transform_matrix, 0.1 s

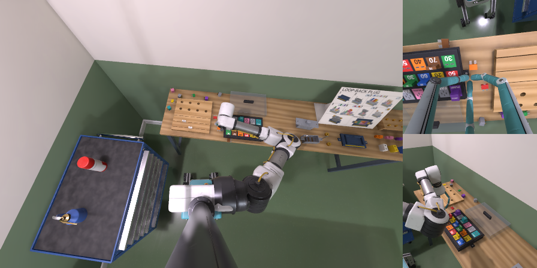R 501 -165 81, 16 -4 -99, 68 73 8, 6, tips 0 -9 199, 8 5 200, -8 5 199. Base. Camera 35 -9 1093, 36 0 -93, -1 -100 0
matrix: -0.714 0.681 0.163 0.501 0.685 0.727 -0.043 -0.165 -0.148 0.081 -0.986 0.081; gripper: 0.006; thumb: 0.000 -0.009 0.199; index: 0.008 0.005 0.200; middle: -0.008 0.005 0.199
base: 0.000 0.000 0.000

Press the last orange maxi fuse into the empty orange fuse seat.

matrix: -0.706 0.688 0.168 0.504 0.691 0.721 -0.045 -0.156 -0.152 0.085 -0.985 0.062; index: 0.008 0.004 0.200; middle: -0.008 0.005 0.200
